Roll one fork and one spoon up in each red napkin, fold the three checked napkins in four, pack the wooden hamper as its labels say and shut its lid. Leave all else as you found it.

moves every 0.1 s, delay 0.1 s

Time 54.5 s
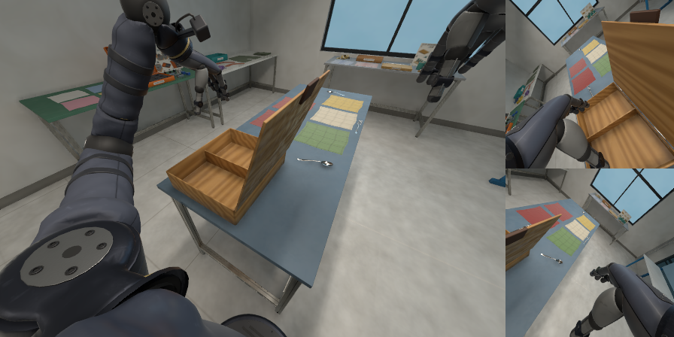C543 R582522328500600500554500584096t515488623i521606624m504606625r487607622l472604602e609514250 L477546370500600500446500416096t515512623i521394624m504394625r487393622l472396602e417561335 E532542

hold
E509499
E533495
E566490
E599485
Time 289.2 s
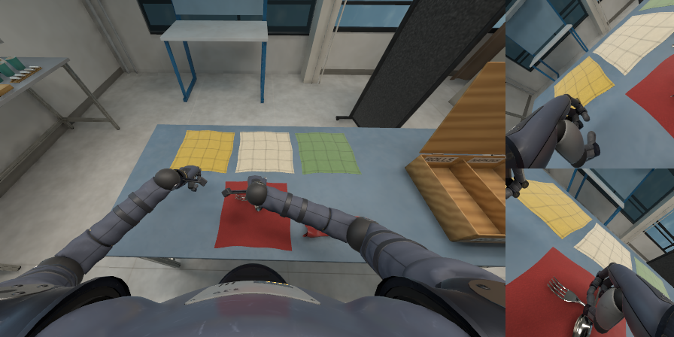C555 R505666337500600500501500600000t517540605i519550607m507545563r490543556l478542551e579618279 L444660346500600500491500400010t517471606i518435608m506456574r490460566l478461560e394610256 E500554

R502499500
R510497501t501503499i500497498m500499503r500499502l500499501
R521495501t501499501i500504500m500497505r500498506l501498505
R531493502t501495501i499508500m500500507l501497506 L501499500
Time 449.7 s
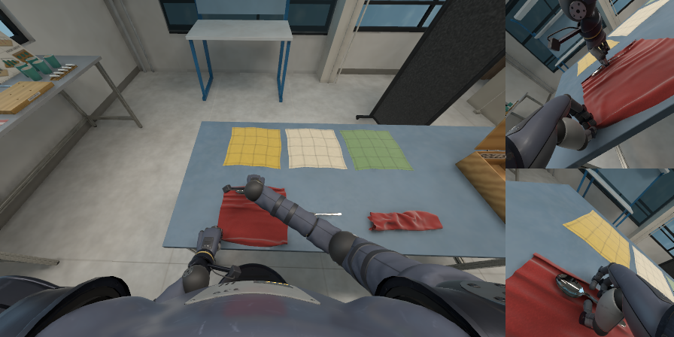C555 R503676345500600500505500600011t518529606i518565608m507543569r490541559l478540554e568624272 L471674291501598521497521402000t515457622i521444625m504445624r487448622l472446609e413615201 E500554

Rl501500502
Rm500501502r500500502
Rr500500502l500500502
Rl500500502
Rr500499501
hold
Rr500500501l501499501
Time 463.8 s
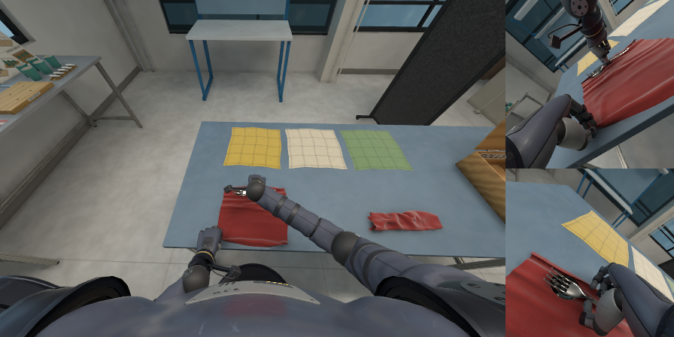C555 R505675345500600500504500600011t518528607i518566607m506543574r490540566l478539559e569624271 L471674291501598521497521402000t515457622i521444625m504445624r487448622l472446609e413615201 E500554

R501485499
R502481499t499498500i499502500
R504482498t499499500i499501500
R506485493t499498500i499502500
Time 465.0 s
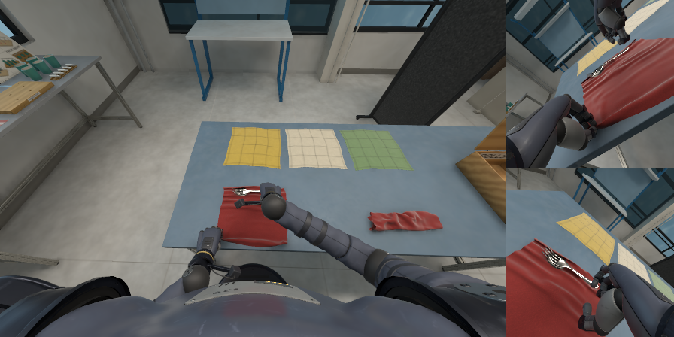C555 R518661324500600503503497600019t517524607i517571608m506543574r490540566l478539559e588624259 L471674291501598521497521402000t515457622i521444625m504445624r487448622l472446609e413615201 E500554

R519500467
R517502471t500498500i500501500
R516504472t500499500
R515505474t499499500i499501500
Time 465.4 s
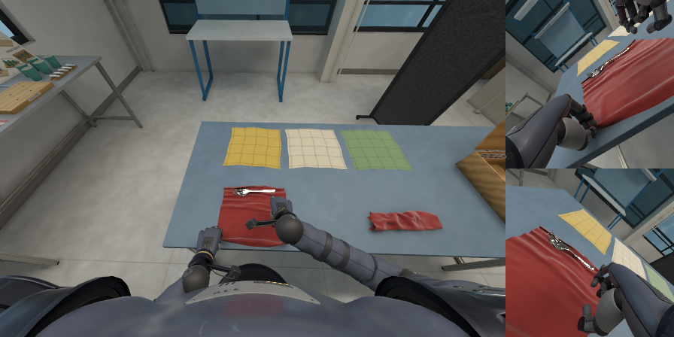C555 R526661309500600504503496600021t517522607i517572608m506543574r490540566l478539559e598622247 L471674291501598521497521402000t515457622i521444625m504445624r487448622l472446609e413615201 E500554

R514506476
R512506479t500499500i500501500e517491486
R511506481i500501500e514491489
R507504488
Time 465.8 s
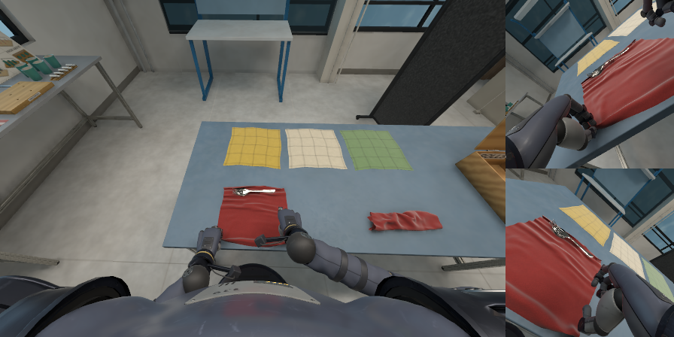C555 R532663299500600504503496600023t516521607i516573608m506543574r490540566l478539559e606619239 L471674291501598521497521402000t515457622i521444625m504445624r487448622l472446609e413615201 E500554

R503502495
hold
hold
hold
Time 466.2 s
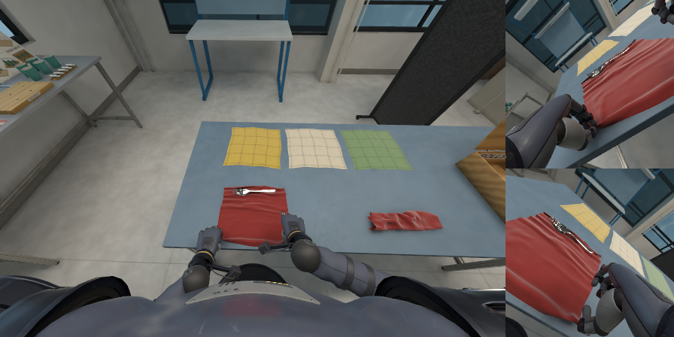C555 R534664295500600503503497600023t517520607i517574608m506543574r490540566l478539559e608617237 L471674291501598521497521402000t515457622i521444625m504445624r487448622l472446609e413615201 E500554

Rt500499501i500502502m500500501
Rt501494509i500509511m500502514r500500504l501499501
Rt501484516i501520517m499516536r500500526l501498516
Rt500474514i503526512m498547546r496532553l499512540
Rt499476507i505519504m499557534r496559549l493545545
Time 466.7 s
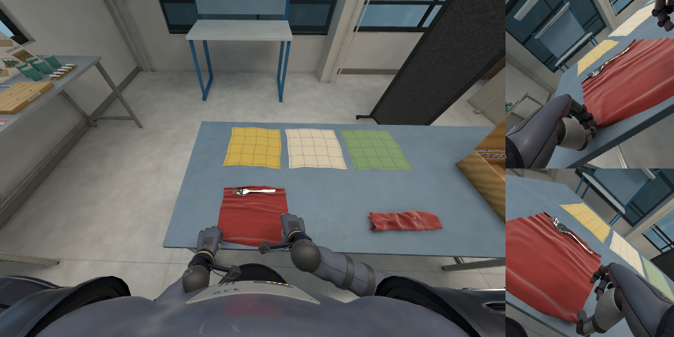C555 R534664295500600503503497600048t518509620i517591624m505551603r490538585l480536571e608617237 L471674291501598521497521402000t515457622i521444625m504445624r487448622l472446609e413615201 E500554

Rm500537514r497557525l492565523
Rt498494499i502503499m500520500r501532503l495546503
Rm500509499r501516498l499523493
Rr501509498l500508496
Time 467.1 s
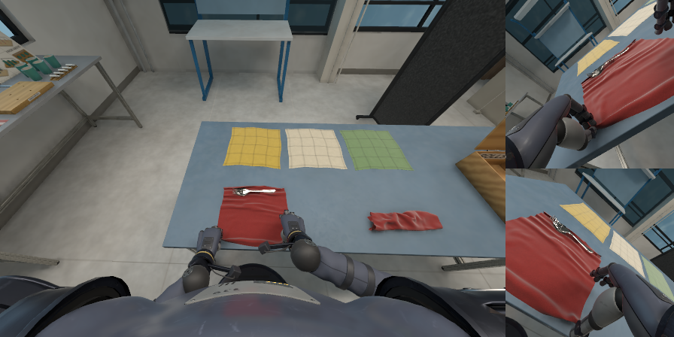C555 R534664295500600503503497600096t516489624i521605625m504600626r486598623l472597606e608617237 L471674291501598521497521402000t515457622i521444625m504445624r487448622l472446609e413615201 E500554

Ri500503499
Rt500499500
hold
Rt500506501i500498500m500498499r500497500l500498501
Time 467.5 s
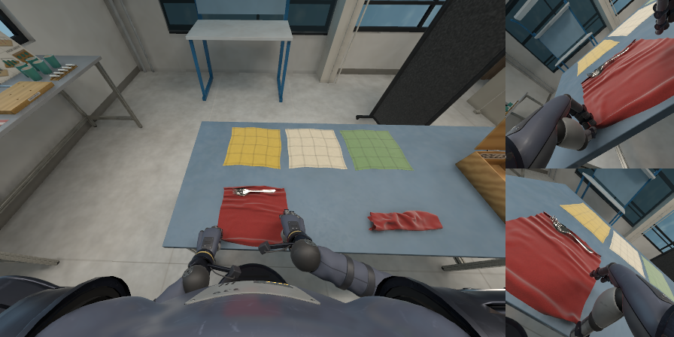C555 R534664295500600503503497600096t515488623i521604625m504606626r487607621l472605602e608617237 L471674291501598521497521402000t515457622i521444625m504445624r487448622l472446609e413615201 E500554

R500501498t500505502i500495501m500495500r500495500l500496502
R501503495t500508501i500494500m500493500r500493500l500495503
R502505493501500500500t500512500i500494499m500488500r500488500l501494503
R502506493t500510500i500494499m500488500r500488500l501494503
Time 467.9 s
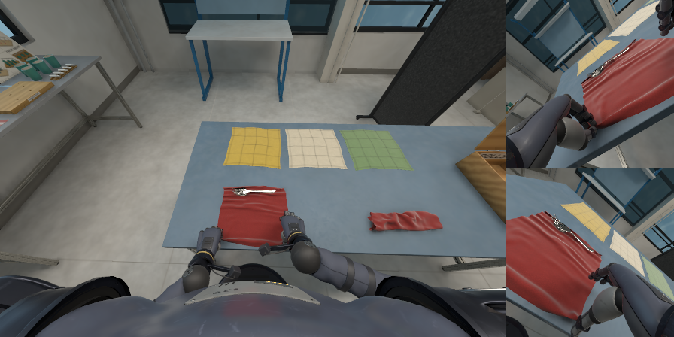C555 R534665294500600503503497600089t515494625i521596627m504600625r487600621l472600605e608617236 L471674291501598521497521402000t515457622i521444625m504445624r487448622l472446609e413615201 E500554

R502507493i500491499m500488500r500488500l501492503
R502508493501500500500t500506499i500490500m500488500r500488500l500492503
R502509494t500511500i500489500m500488500r500488500l500491502
R502509496t500511500i500488500m500488500r500488500l500486501
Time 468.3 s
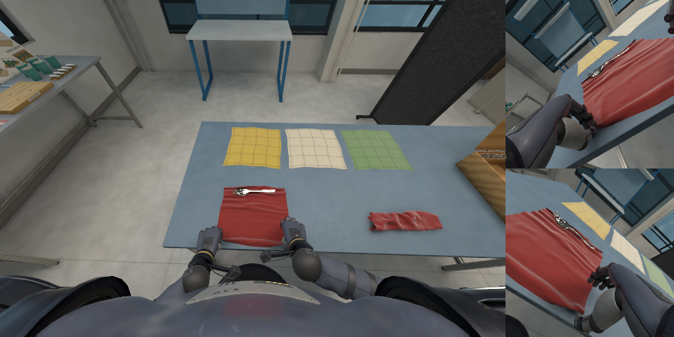C555 R535668291500600505503495600066t515504624i521586625m504585625r488585622l473591608e609616233 L471674291501598521497521402000t515457622i521444625m504445624r487448622l472446609e413615201 E500554

R501509497t500510500i500489500m500495500r500495500l500488500
R500509498501500500500t500509500i500494500m500495500r500495500l500491500
R500509500t500501500i500499500m500498500
R500509500t500504499i500496499m500495499l500498500
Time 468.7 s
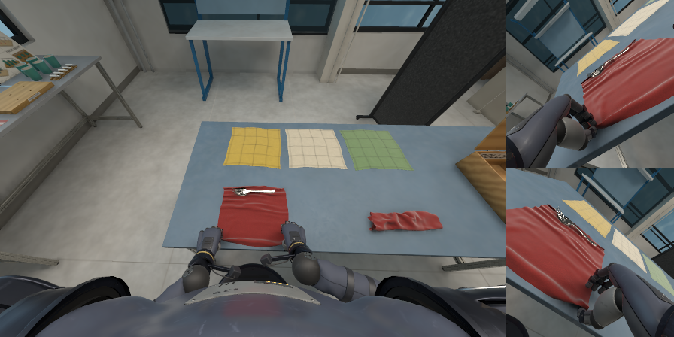C555 R535672290500600506503494600040t515519625i521573626m504574625r488574622l473575609e609616231 L471674291501598521497521402000t515457622i521444625m504445624r487448622l472446609e413615201 E500554

R500508500t499500500i500499500m499500500
R500506500t500505500i500497500m500499500
R500504500t500507499i500497500m500499500
Rt500502500i500501500m500499500
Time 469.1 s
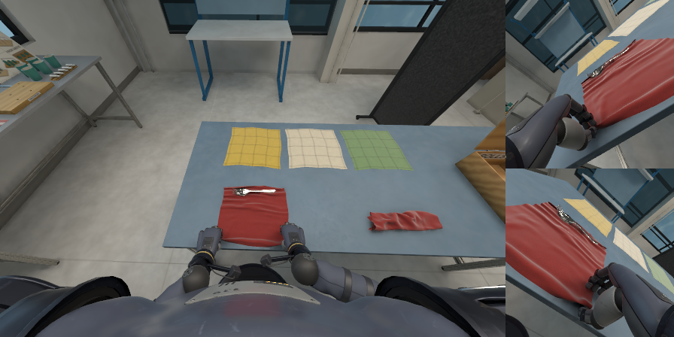C555 R535674290500600506503494600036t514521624i521570625m504572625r488573622l473574609e609616231 L471674291501598521497521402000t515457622i521444625m504445624r487448622l472446609e413615201 E500554

Rt501501500
Rm500501500
Rt501502500i500499500m500499500r500498500l500498500
Rt501503500i500498500m500499500
